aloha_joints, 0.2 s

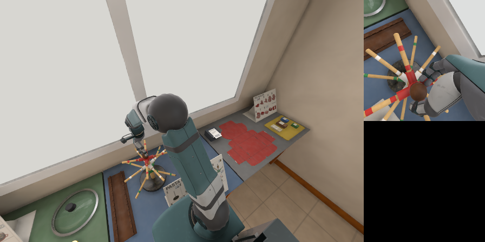R joints -16 26 106 48 1, 478 136 335, -58 -15 -80, 77 20 -60, 44, tips 15 17 124, 24 77 125, 7 76 125. Torso joints 768. Base. Camera 14 133 966, 65 -35 -67, -48 -88 0
[-0.279, 0.459, 1.844, 0.839, 0.022, 0.46, 0.015, 0.017, 0.124, 0.024, 0.077, 0.125, 0.007, 0.076, 0.125, 0.768, 0.000, 0.000, 0.000]

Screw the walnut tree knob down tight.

[-0.324, 0.465, 1.833, 0.843, -0.455, 0.47, 0.015, 0.017, 0.124, 0.024, 0.077, 0.125, 0.007, 0.076, 0.125, 0.768, 0.000, 0.000, 0.000]
